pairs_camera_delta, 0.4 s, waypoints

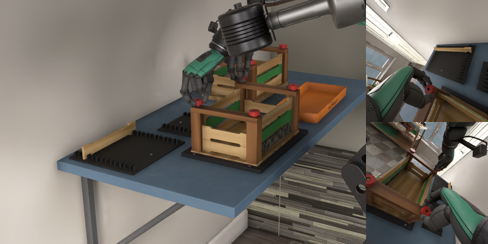R 175 -135 1817, 4 94 34, -59 30 -75, 18, tips 15 30 124, 24 63 125, 6 64 125, -10 43 56, -22 42 51. L 40 -60 1619, 3 93 36, 93 -16 34, 19, tips 15 -28 124, 25 -62 126, 6 -62 125, -10 -42 56, -22 -42 51. Base. Camera 667, -3 -94 -35

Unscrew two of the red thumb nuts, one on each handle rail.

R: position x=-2 y=+1 z=+0 rotation rx=-2.0 ry=-42.3 rz=-15.3 grip=-15 thumb thumb_x=+1 thumb_y=+21 thumb_z=-7 index index_x=-1 index_y=-9 index_z=-3 middle middle_x=+0 middle_y=-10 middle_z=-4 ring ring_x=+0 ring_y=-1 ring_z=+1 little little_x=+0 little_y=+0 little_z=+0 | L: position x=+0 y=+0 z=+1 rotation rx=-1.8 ry=-41.8 rz=-16.2 grip=-15 thumb thumb_x=+3 thumb_y=-25 thumb_z=-9 index index_x=-3 index_y=+13 index_z=-4 middle middle_x=-1 middle_y=+11 middle_z=-5 ring ring_x=+0 ring_y=+0 ring_z=+0 little little_x=+1 little_y=+1 little_z=+1 | base forward=+0 left=+0 turn_left=+0.0
